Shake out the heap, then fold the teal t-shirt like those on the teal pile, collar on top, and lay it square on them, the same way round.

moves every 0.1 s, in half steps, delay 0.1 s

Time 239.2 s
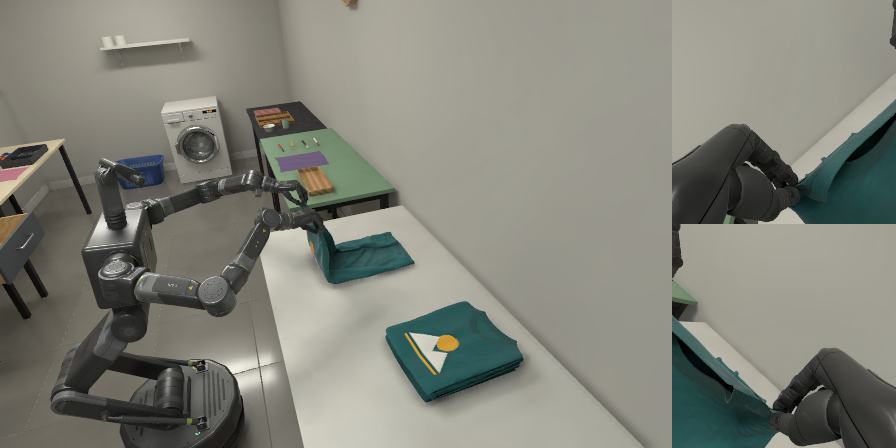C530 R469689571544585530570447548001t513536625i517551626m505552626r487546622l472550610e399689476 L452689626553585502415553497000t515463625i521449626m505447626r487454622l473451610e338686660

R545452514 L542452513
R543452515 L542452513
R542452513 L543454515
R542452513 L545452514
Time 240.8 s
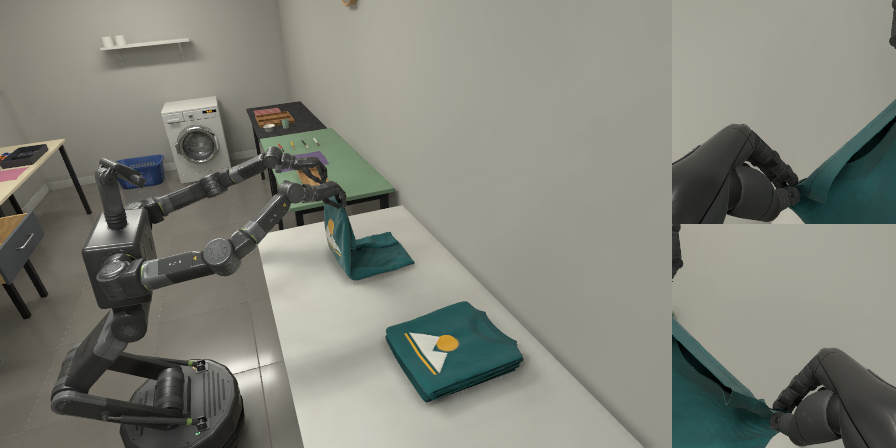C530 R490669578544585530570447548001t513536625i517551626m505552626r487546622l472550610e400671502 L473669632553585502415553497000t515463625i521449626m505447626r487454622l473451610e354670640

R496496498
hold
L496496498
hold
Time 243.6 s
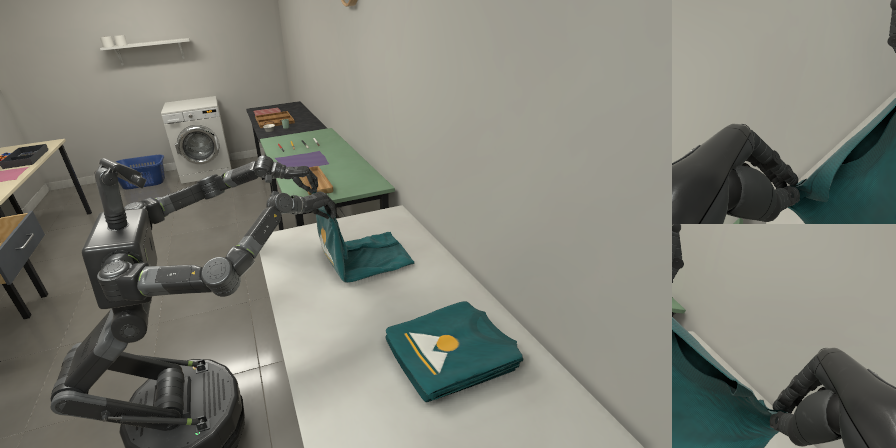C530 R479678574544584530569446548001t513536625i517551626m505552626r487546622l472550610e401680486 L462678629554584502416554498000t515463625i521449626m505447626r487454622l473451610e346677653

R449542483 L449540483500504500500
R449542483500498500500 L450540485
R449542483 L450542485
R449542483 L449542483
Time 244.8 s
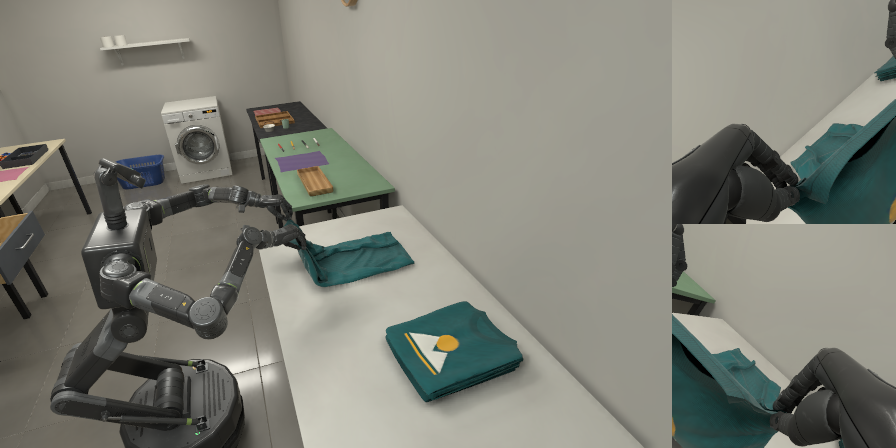C530 R450704565543585531569447550001t513536625i517551626m505552626r487546622l472550610e394698463 L432704619554584500416554500000t515463625i521448626m505447626r487454622l473451610e326695668

R453544485 L454544484
R454540484 L454542484
R454540484 L454540484
R454540484 L454538484
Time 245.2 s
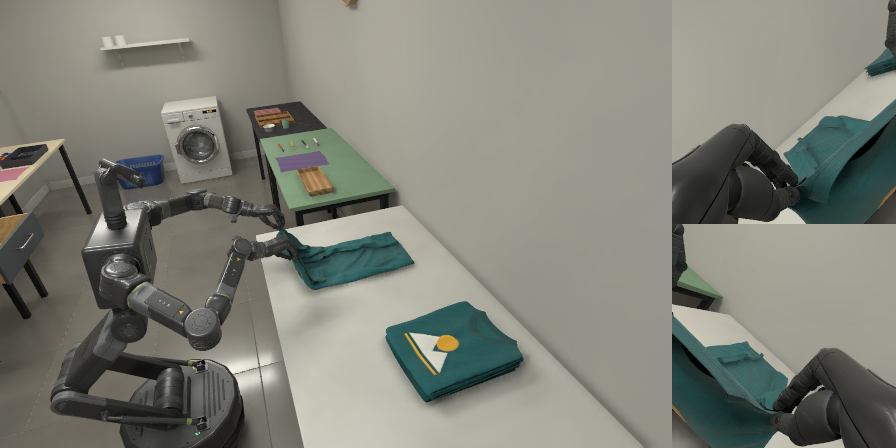C530 R440714562543585531569447550001t513536625i517551626m505552626r487546622l472550610e390704458 L423714616554584500416554500000t515463625i521448626m505447626r487454622l473451610e320700670

R455540486 L455540486
R455540486e482518479 L455540486
R455540486e482516479 L455542486
R455542486 L457540485
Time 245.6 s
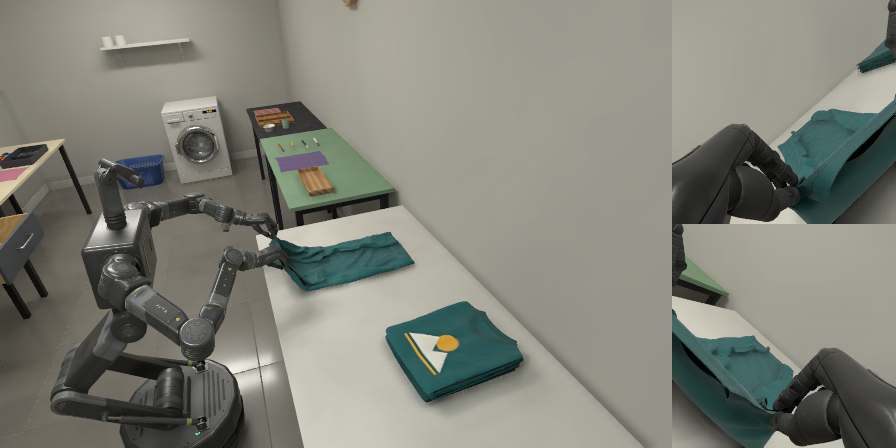C530 R432722559543585531569447550001t513536625i517551626m505552626r487546622l472550610e386709454 L414722613553585500415553500000t515463625i521449626m505447626r487454622l473451610e314705671

R457542485 L458542487
R460544485 L461542487
R464540488 L464542488
R469538489 L466538488e479514501
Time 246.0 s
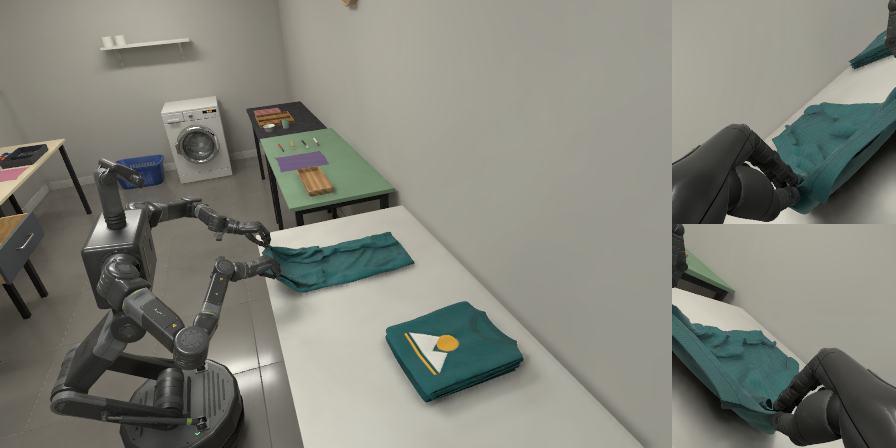C530 R423731556543585531569447550001t513536625i517551626m505552626r487546622l472550610e381713450 L406731611553585500415553500000t515463625i521449626m505447626r487454622l473451610e309710671

R470536491 L470536491
R470538491 L470536491
R473538491 L475538490
R476538492 L478538492
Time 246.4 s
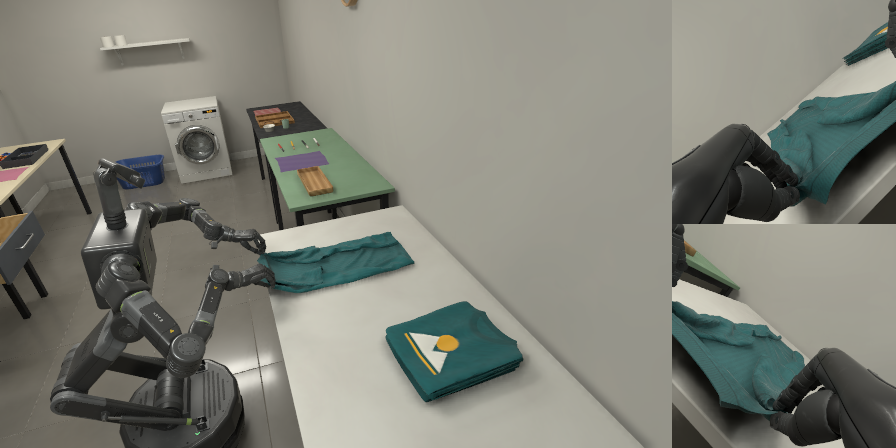C530 R417739554543585531569447550001t513536625i517551626m505552626r487546622l472550610e377718447 L400739609553585500415553500000t515463625i521449626m505447626r487454622l473451610e305713671

R482536495e487512494 L482536495
R488530496 L488532496
R493526497 L492528498
R493526497 L493526497
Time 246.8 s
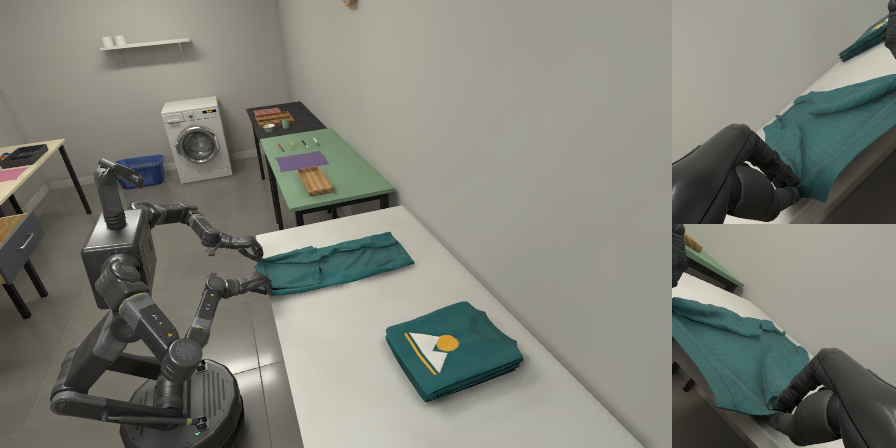C530 R414746553543585531569447550001t513536625i517551626m505552626r487546622l472550610e374721446 L397746608553585500415553500000t515463625i521449626m505447626r487454622l473451610e301717670

R496522498 L496520498
R497514499 L497514499
R497508499
L497502499
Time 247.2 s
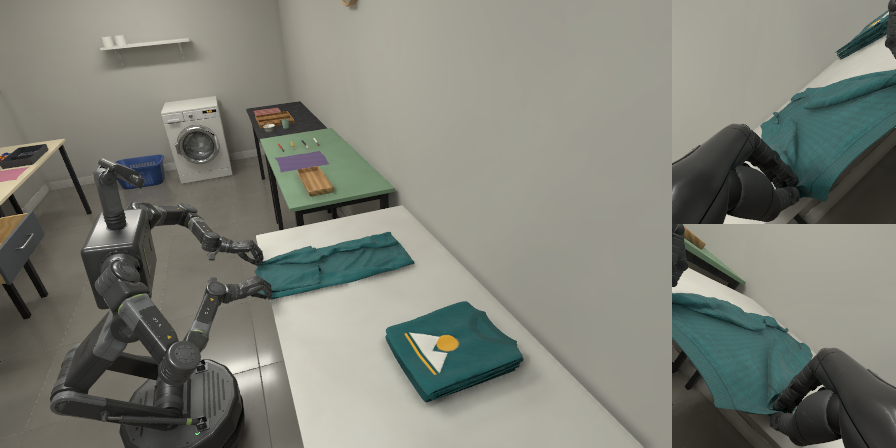C530 R413751553543585531569447550001t513536625i517551626m505552626r487546622l472550610e372723446 L396751607553585500415553500000t515463625i521449626m505447626r487454622l473451610e300719670

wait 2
L500498500
hold
R500498500
R503498501 L503498501
hold
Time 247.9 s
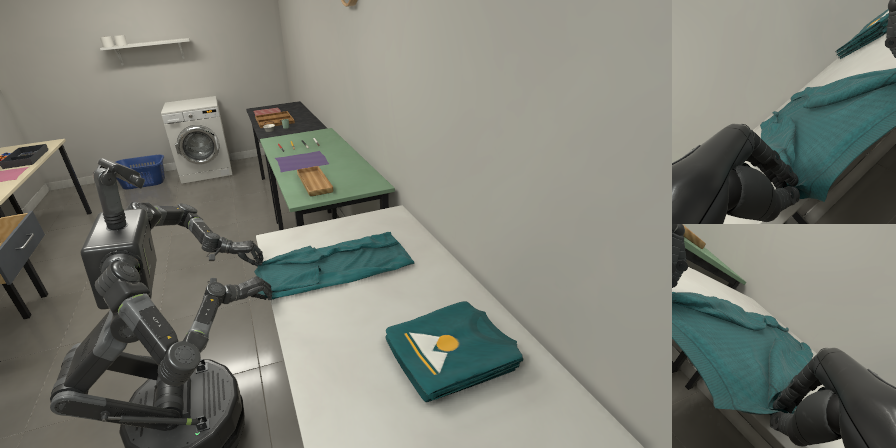C530 R413751553543585531569447550001t513536625i517551626m505552626r487546622l472550610e372723446 L396751607553585500415553500000t515463625i521449626m505447626r487454622l473451610e300719669

hold
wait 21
R500498500 L500498500m500508496
R503498501t504520493i503489496m500497497r500504500l499503500 L503498501t501482493i499508497m500504497r500496500l499497500
R504498502t503503498i504503500m499509499r499518502l498512501 L506498501t500498498i500494500m499492499r499483502l497488501
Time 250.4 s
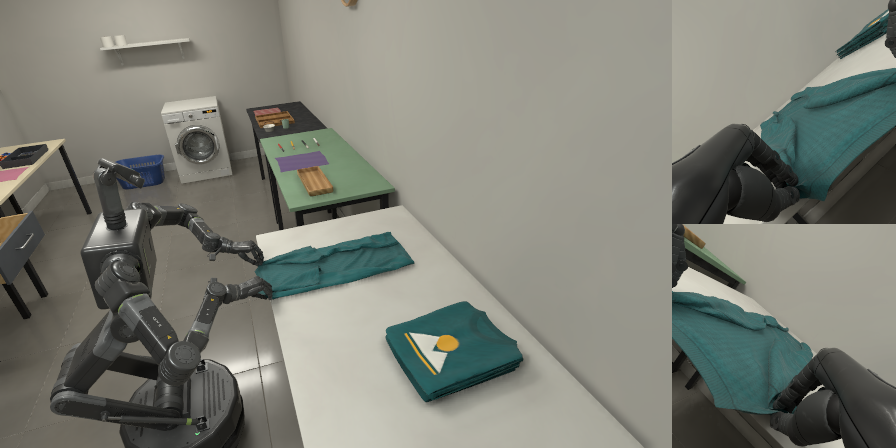C530 R414751553543585531569447550001t513536625i517551626m505552626r487546622l472550610e372723446 L397751607553585500415553500000t515463625i521449626m504447626r487454622l473451610e300719669

R504498502t502487499i502520501m499521501r500524500l499524501 L506498501t500514499i500482501m500483499r499473502l499476500
R503498501t501482499i501522499m500517499r500526501l500520500 L503498501t500517499i499480500m500479500r500480500l500478500
R504498500t500482500i501520499m500514499r501514499 L503498501t500518500i499480498m500485500r501492498
Rt500491500i501509499r500506499l502507499 Lt500509500i500489498m500493500r501495498l501493499
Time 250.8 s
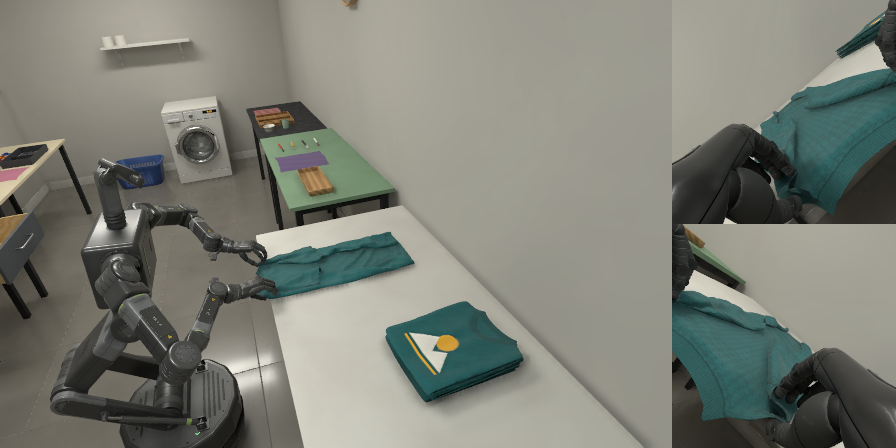C530 R415751553543585531569447550030t515524624i520569626m504570626r487573623l471571610e373723446 L398751608553585500415553500030t515476624i521433627m504429626r487429623l471428610e301719669

Rm500503500 Lt500503500
Rr500500499l501503499
Rt500501500
Ri500499500
hold
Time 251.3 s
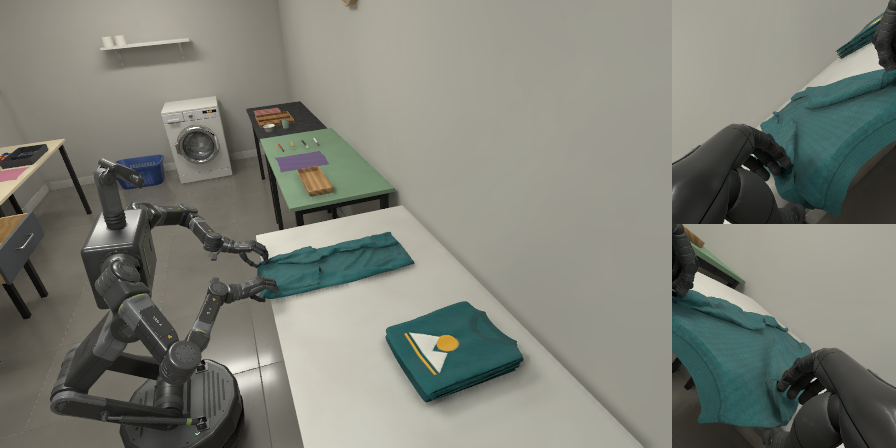C530 R415751553543585531569447550039t515520624i521574625m504575625r487575621l472576609e373723446 L398751608553585500415553500041t515481624i521425625m504425625r488426622l472423609e301719669

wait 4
R493498497 L493498500
R486498493 L484498498
R476498489 L475498497
R471494485 L467496497e482490509
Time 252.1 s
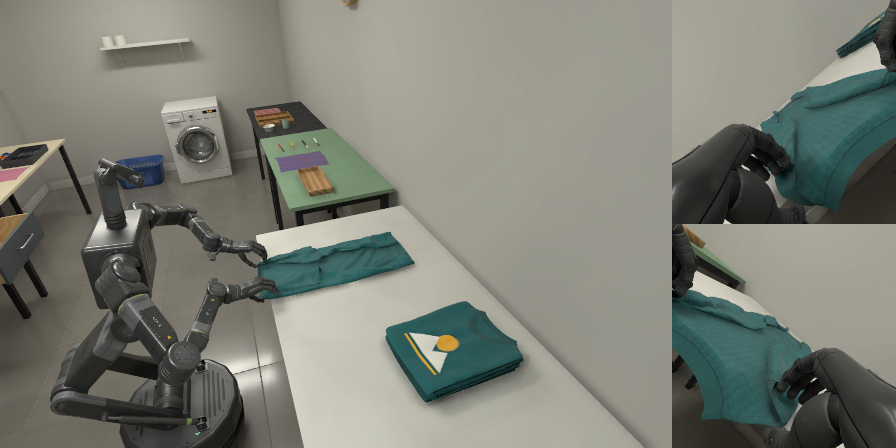C530 R413751553543585531569447550039t515520624i521574625m504575625r487575621l472576609e372723446 L396751608553585500415553500041t515481624i521425625m504425625r488426622l472423609e300719669

R473490480 L467490500
R477484479 L471484500
R486472483 L479470501
R497458488e510472489 L489456505
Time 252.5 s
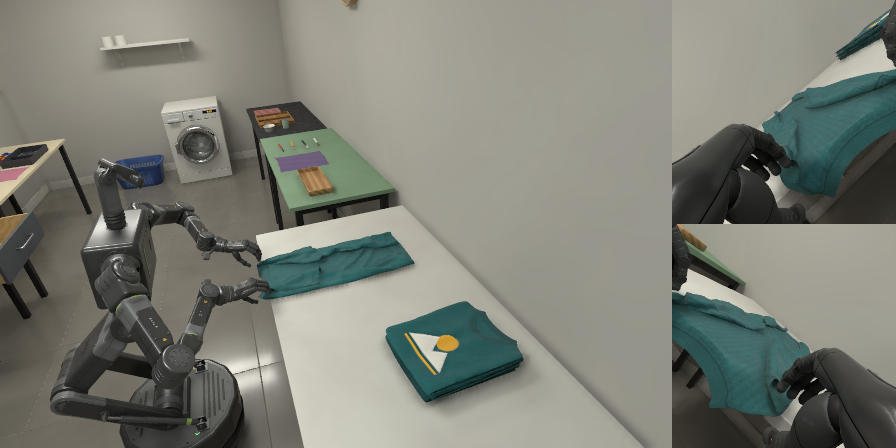C530 R408749549543585531569447550039t515520624i521574625m504575625r487575621l472576609e370722442 L390749608553585500415553500041t515481624i521425625m504425625r488426622l472423609e297717671

R503448491 L495446510
R506446494 L498446511498502501500
R508448495497498502500 L500452514500508504500
R512450497495496503500 L502460518504516509500
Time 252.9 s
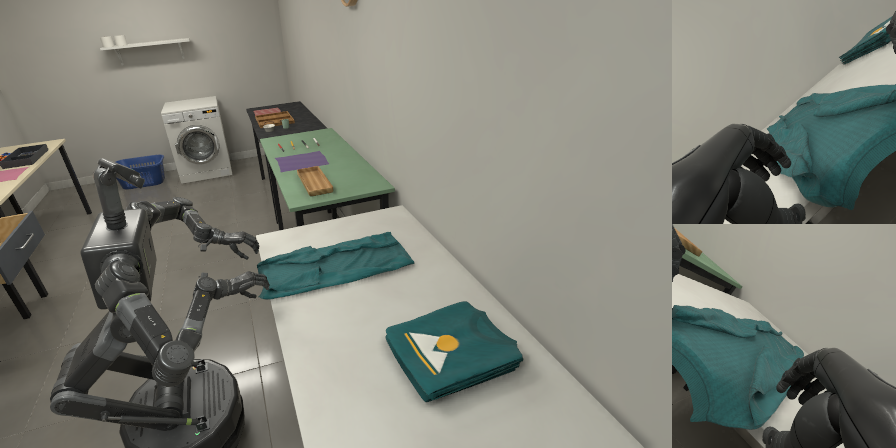C530 R409739547543585531569447550039t515520624i521574625m504575625r487575621l472576609e372716440 L389739609553585499415553501041t515481624i521425625m504425625r488426622l472423609e296712674

R519456497493496507500 L510466522508524512500
R528460499492494510500 L518470524507530515500
R536462501490492511500 L527474528508532516500
R543462501490492511500 L534474531508532516500
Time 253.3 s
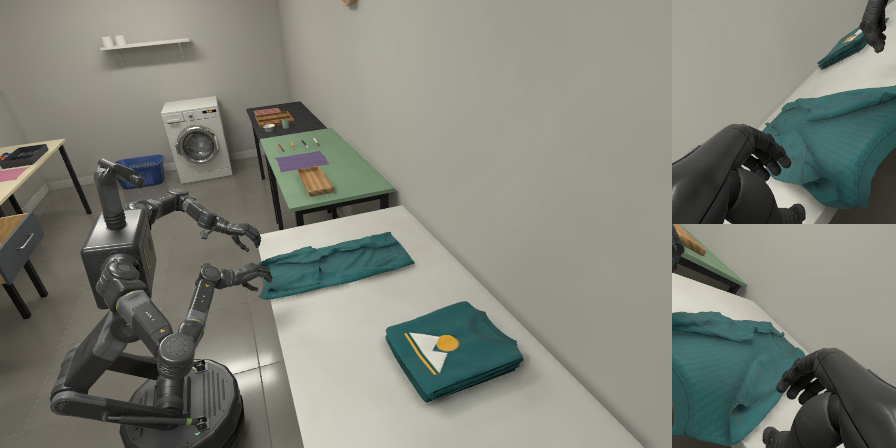C530 R413731547537589528569454555039t515520624i521574625m504575625r487575621l472576609e376710440 L391733614545589495412545518041t515481624i521425625m504425625r488426622l472423609e294701677

R553462501490492511500 L540476533508532516500
R562464501492492510500e525458513 L548476538506534517500
R568466502492492510500 L556478540505534516500
R575468502492494510500 L563478543507532515500e557466492
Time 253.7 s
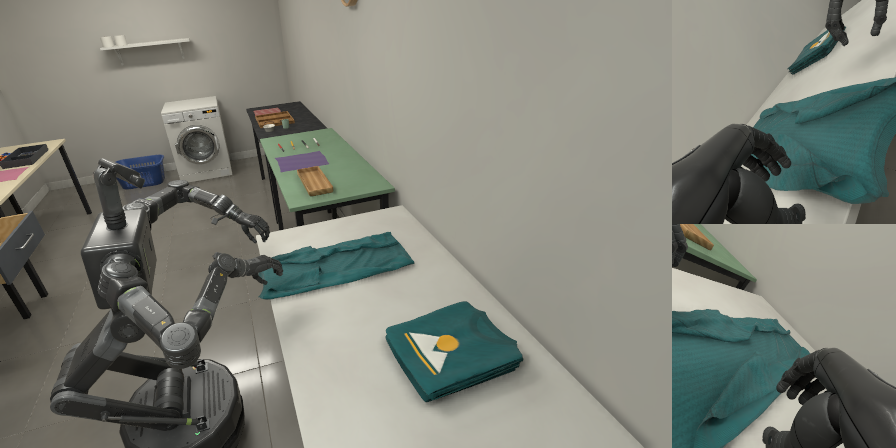C530 R424725547529593524569463562039t515520624i521574625m504575625r487575621l472576609e381702442 L400729621532594491414533540041t515481624i521425625m504425625r488426622l472423609e298692679

R582470502490492511500 L569480544508532516500
R588472503490492511500 L572484546508534516500
R594474502492492510500 L579486549507534515500
R595478503492494510500 L582488550507532515500
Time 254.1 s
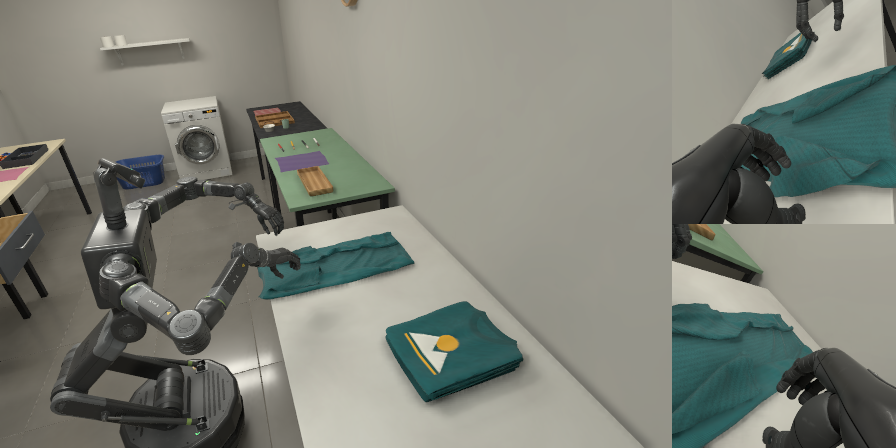C530 R441719548520596519568472568039t515520624i521574625m504575625r487575621l472576609e387695448 L414726630520598490423522560041t515481624i521425625m504425625r488426622l472423609e311687676

R588484503493494507500 L577490546508528512500
R580486503494494506500 L570492543506524510500
R569488501494496506500 L561494539506520510500
R559490500495498503500 L550494534505516508500
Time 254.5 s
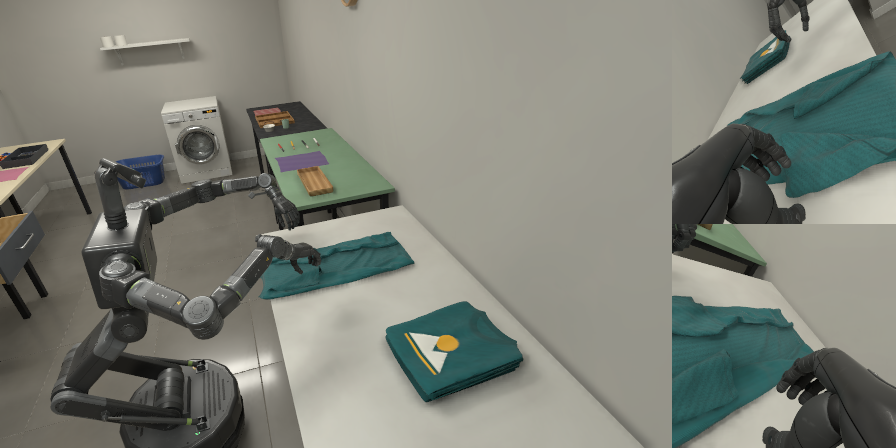C530 R459716548513598515567480572039t515520624i521574625m504575625r487575621l472576609e393692459 L429725640509599491434513574041t515481624i521425625m504425625r488426622l472423609e332687665

R538494500497498502500 L533498522503510505500
R518496498 L515498512503504501500
hold
hold
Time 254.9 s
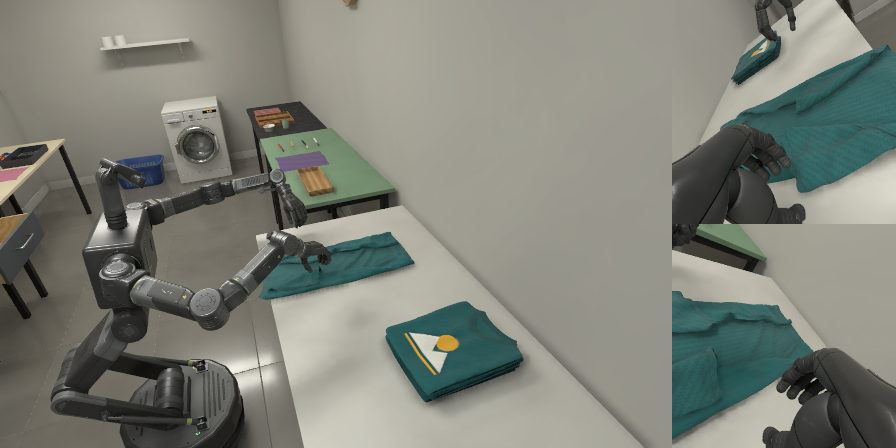C530 R466716548511599513566483573039t515520624i521574625m504575625r487575621l472576609e396691465 L435724643506600493439509579041t515481624i521425625m504425625r488426622l472423609e345685654

hold
R498498501
hold
hold
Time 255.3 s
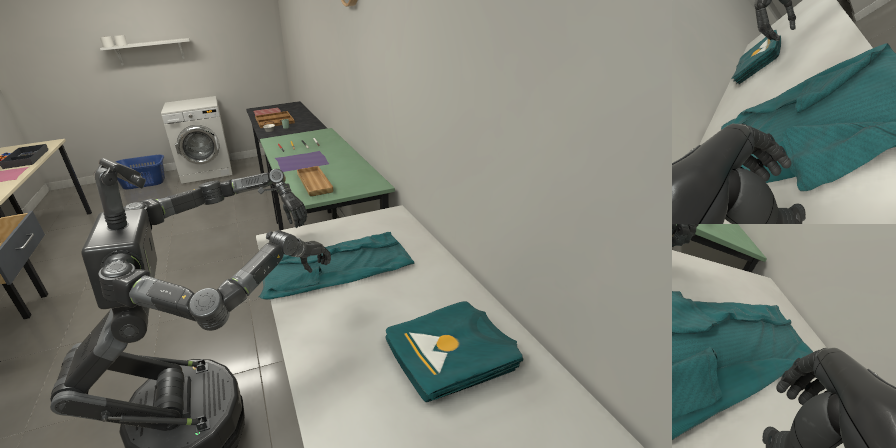C530 R466716548512598513566483573039t515520624i521574625m504575625r487575621l472576609e396691465 L435724643506600493439509578041t515481624i521425625m504425625r488426622l472423609e345685654

L494498499
hold
hold
hold
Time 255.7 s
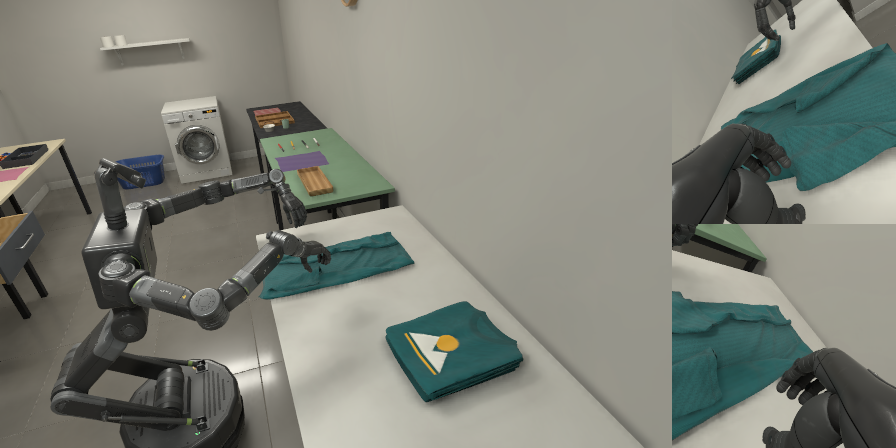C530 R466715548512598513566483573039t515520624i521574625m504575625r487575621l472576609e396691465 L435724643506600493439509578041t515481624i521425625m504425625r488426622l472423609e344685655

L501498497500494500500t500497500i500502500m500502500r500502500l501502500
L504500495500486500500t500496500i500501500m500501500
L507502496501476502500t501489498i500504499m500503499
R497498499 L508504495501470502500t500498500i500501500m500501500e485496514
L508506495501468502500t500502500e485494514
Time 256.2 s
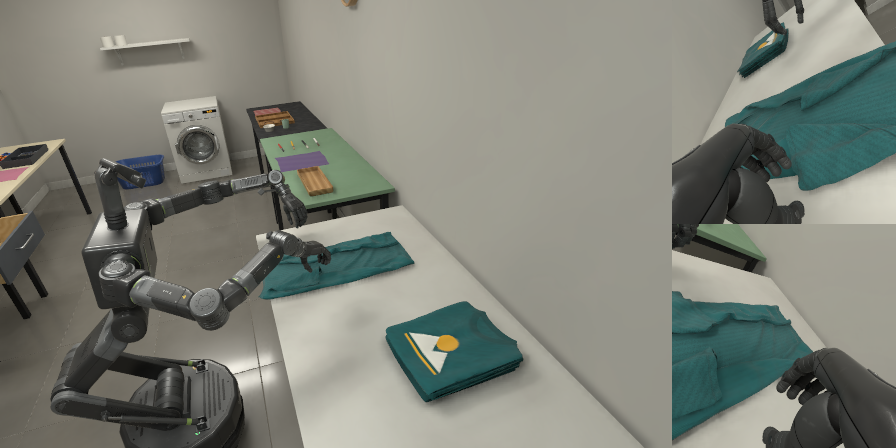C530 R466715548512598513566483573039t515520624i521574625m504575625r487575621l472576609e396691465 L436725643506600494432509573035t515477624i521427625m504427625r488427622l473425609e343685656

L509506492500466500500t499505501e485496514
L510506494500466500500e492496510
L512508492501466502500
L510510494501466502500
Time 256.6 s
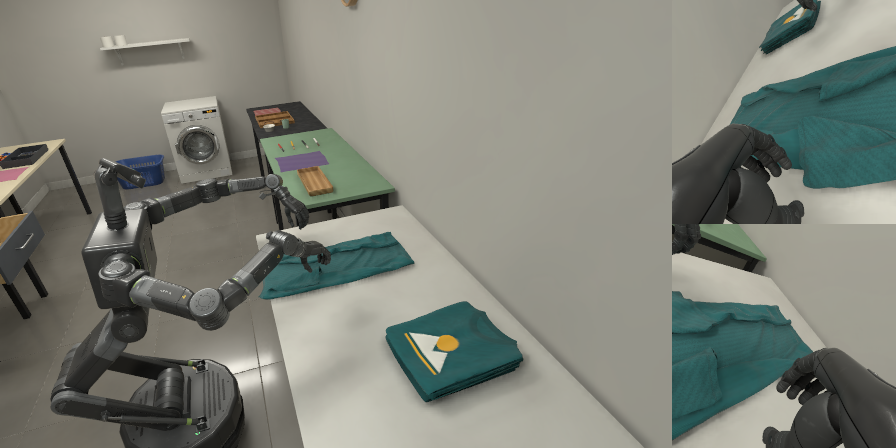C530 R466716548512598513566483573039t515520624i521574625m504575625r487575621l472576609e396691465 L438727642506600496417507555036t515478624i521427625m504428625r488427622l473425609e340684659

L509510492501466502500
L509510492501464502500
L509510492501464502500
L509512492500466500500
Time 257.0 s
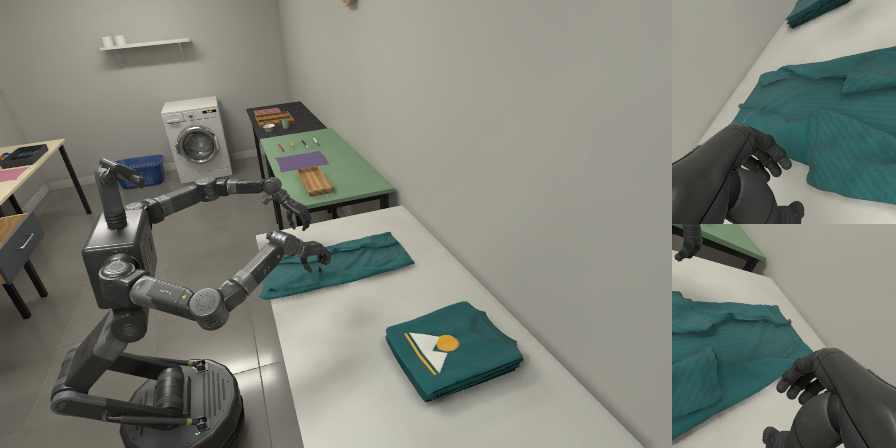C530 R466716548512598513566483573039t515520624i521574625m504575625r487575621l472576609e396691465 L441729641505600498406505534036t515479624i521427625m504428625r488427622l473425609e339682660

L509512492500466500500
L509514492501466502500
L509514492501466502500e516486485
L507514493501466502500
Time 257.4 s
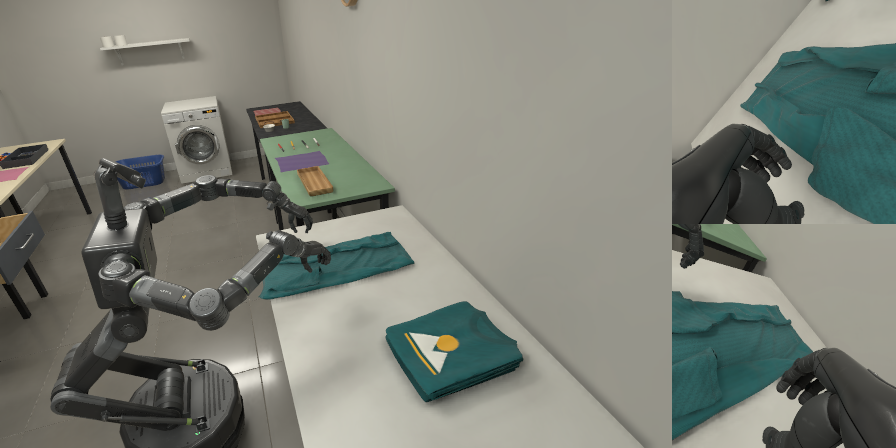C530 R466716548512598513566483573039t515520624i521574625m504575625r487575621l472576609e396691465 L443732639505600499401505511036t515479624i521427625m504428625r488427622l473425609e340681659

L507514493499464503500
L507516493499464503500
L508516495499466503500
L509518492498466501500
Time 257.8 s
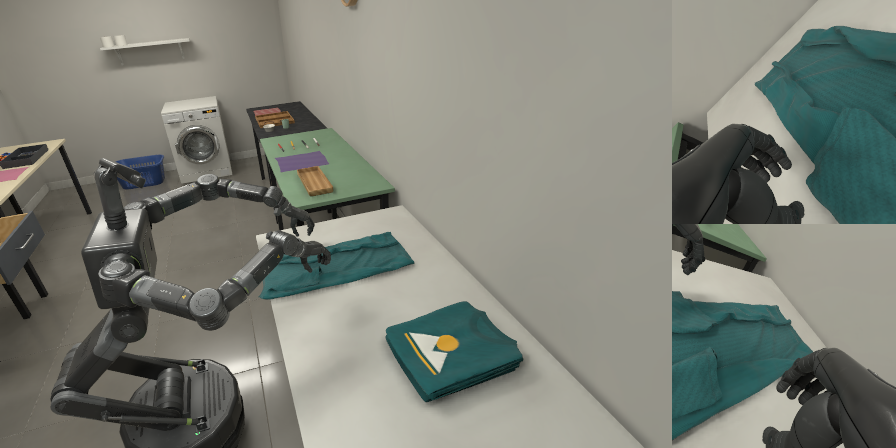C530 R466716548512598513566483573039t515520624i521574625m504575625r487575621l472576609e396691465 L445736638503600500401503486036t515479624i521427625m504428625r488427622l473425609e343679656

L507520493498466501500
L506524491501466502500
L506524491501468502500
L505518492499472503500e521502470
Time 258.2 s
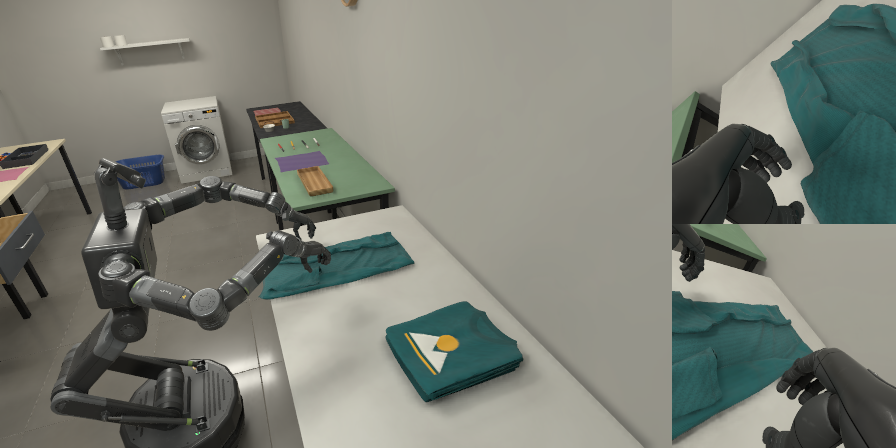C530 R466716548512598513566483573039t515520624i521574625m504575625r487575621l472576609e396691465 L447740637501600500407501464036t515479624i521427625m504428625r488427622l473425609e348680651

L502512496499480503500
L499504498500490500500
L498502501
hold
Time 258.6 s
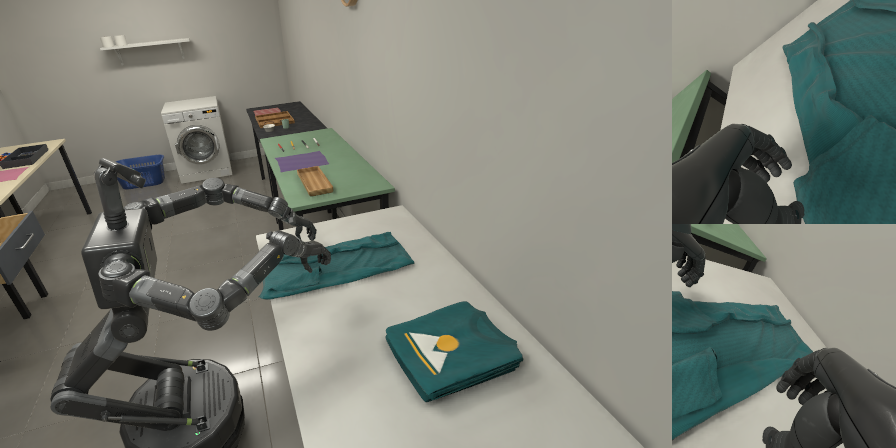C530 R466716548512598513566483573039t515520624i521574625m504575625r487575621l472576609e396691465 L448743636500600500413500450036t515479624i521427625m504428625r488427622l473425609e351680647

L498498501500500500500
hold
L497500499
L499506498
L500516500
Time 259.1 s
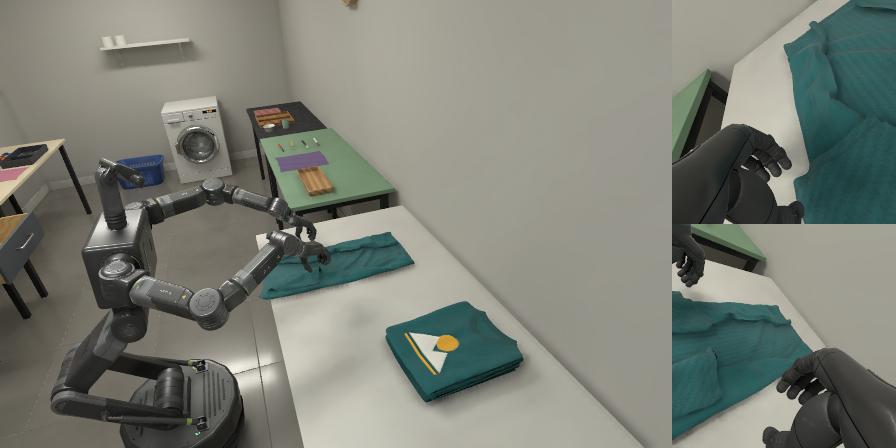C530 R466716548512598513566483573039t515520624i521574625m504575625r487575621l472576609e396691465 L448744636500600500413500450036t515479624i521427625m504428625r488427622l473425609e351681647

L501522502
L502526503
L504526502
L504526502
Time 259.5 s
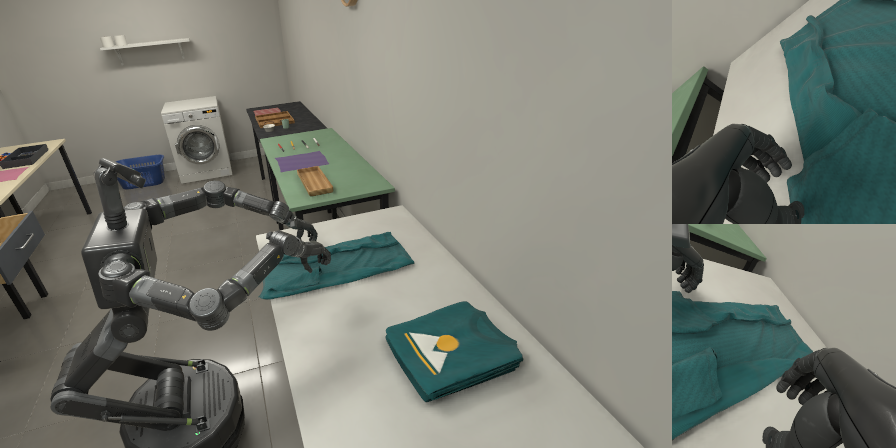C530 R466716548512598513566483573039t515520624i521574625m504575625r487575621l472576609e396691465 L449749636500600500413500450036t515479624i521427625m504428625r488427622l473425609e352683645

L503518501
L500512500
hold
hold
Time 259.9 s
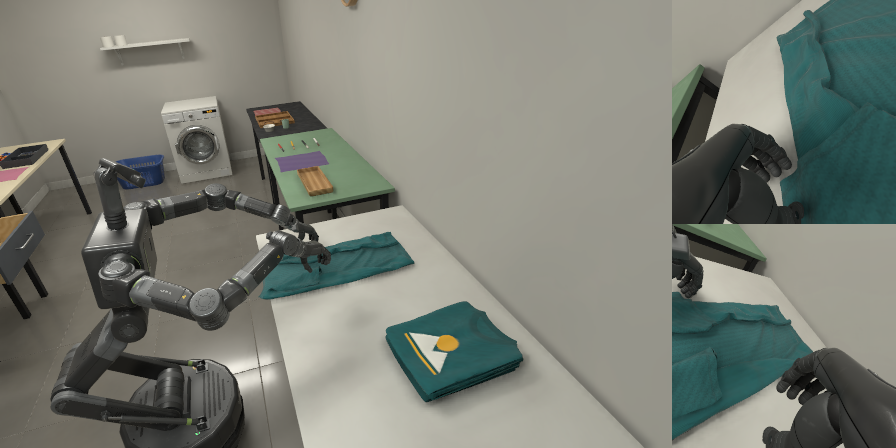C530 R466715548512598513566482573039t515520624i521574625m504575625r487575621l472576609e396691465 L450752636500600500413500450037t514479624i521427625m504428625r488427622l473425609e353686644

Lt501500500
hold
Lt501497500i500502500m500503500r500503500l500502500
Lt501495500i500504500m500505500r500505500l500505500
Lm500505500r500505500
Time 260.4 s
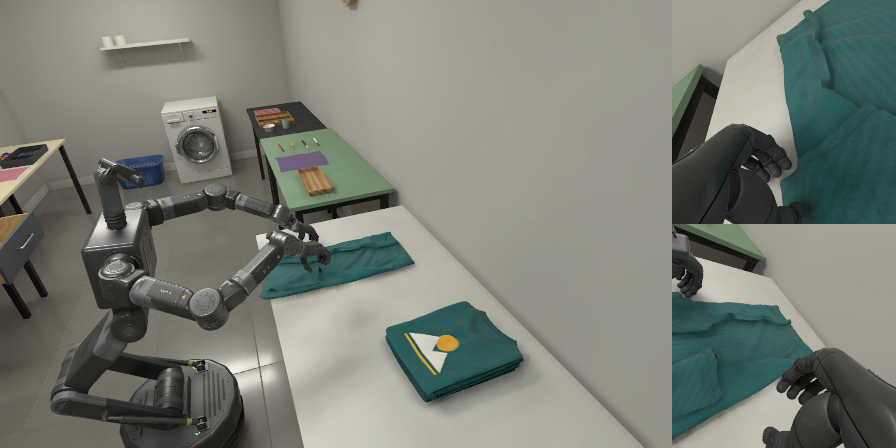C530 R466716548512598513566483573039t515520624i521574625m504575625r487575621l472576609e396691465 L450752636500600500413500450035t514478624i521428625m504429625r488429622l473426609e353686644

Li500504500m500505500r500505500l500505500
Lt500496500i500504500m500505500r500505500l500505500
Lt500496500i500504500m500505500r500505500l500505500
Lt500496500i500504500m500505500r500505500l500505500
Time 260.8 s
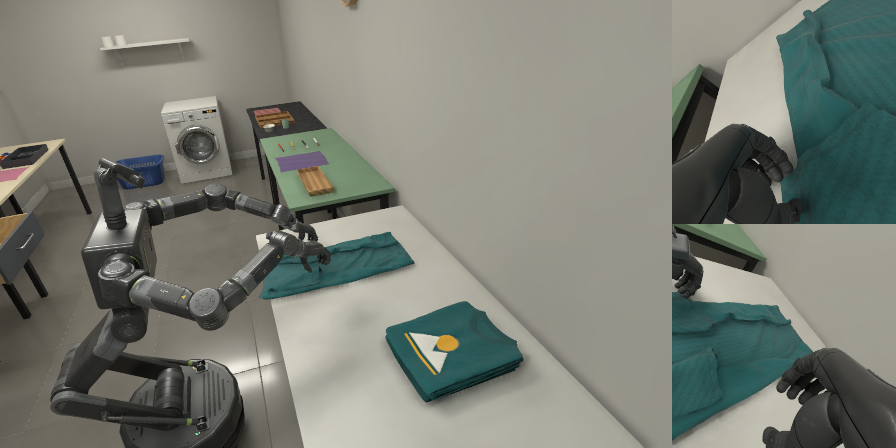C530 R466716548512598513566483573039t515520624i521574625m504575625r487575621l472576609e396691465 L450752636500600500413500450026t515475624i521433625m504436625r488435622l473433609e353686644

Lt500495500i500504500m500505500r500505500l500505500
Lt500495500i500504500m500505500r500505500l500505500
Lt500494500i500504500m500506500r500505500l500505500
Lt501494500i500504500m500506500r500505500l500505500
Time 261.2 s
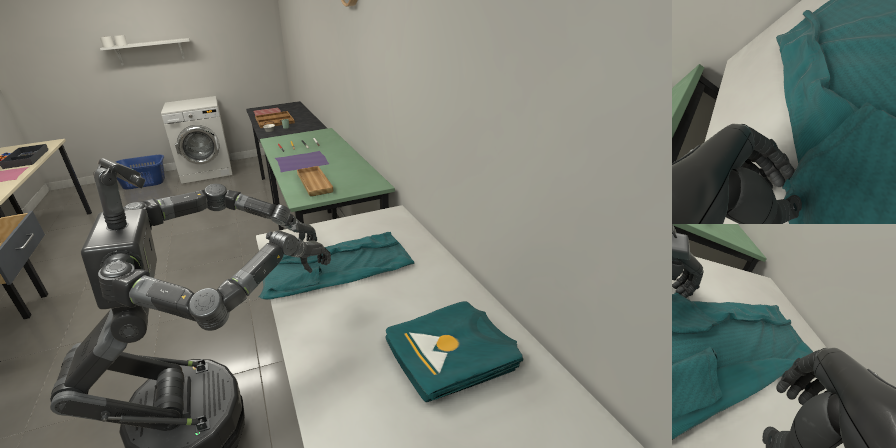C530 R466716548512598513566483573039t515520624i521574625m504575625r487575621l472576609e396691465 L450752636500600500413500450017t514471625i521438625m504441626r488442622l472439609e353686644

Lt501494500i500504500m500506500r500505500l500505500
Lt501494499i500505500m500506499r500505500l500505500
Lt500493499i500505500m500506499r500505500l500505500
Lt500494500i500505500m500506500r500506500l500505500
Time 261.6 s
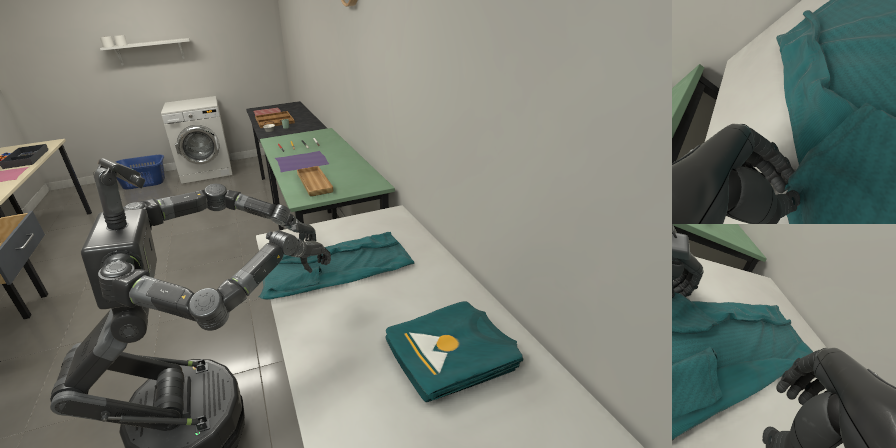C530 R466716548512598513566483573039t515520624i521574625m504575625r487575621l472576609e396691465 L450752636500600500413500450005t515466625i521443625m504449625r487448622l472445609e353686644

L497502502t500495500i500505500l500505500
Lt500499500i500506500
Li500506499
Lt500495499i500504499
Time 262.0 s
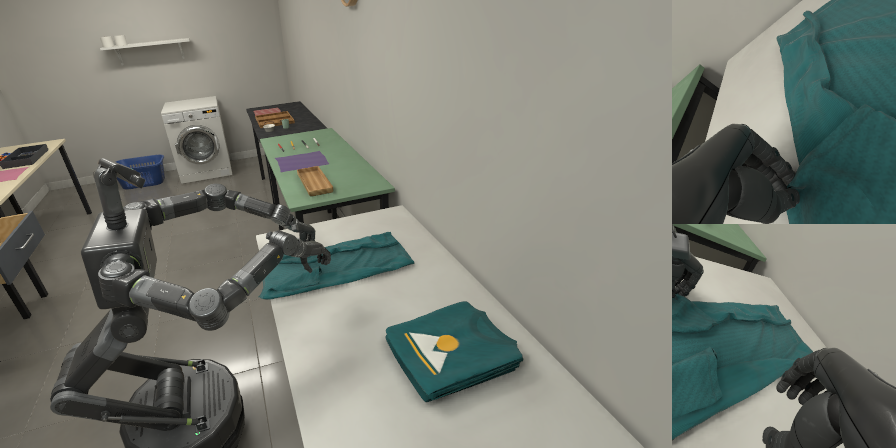C530 R466716548512598513566482573039t515520624i521574625m504575625r487575621l472576609e396691465 L450752636500600500413500450000t515465625i521448626m504452627r487453622l472451609e353686644

Lt501488497i499504498m501504498
Lt502482494i499506497m501505497
Lt502478492i499509496m501506496
hold
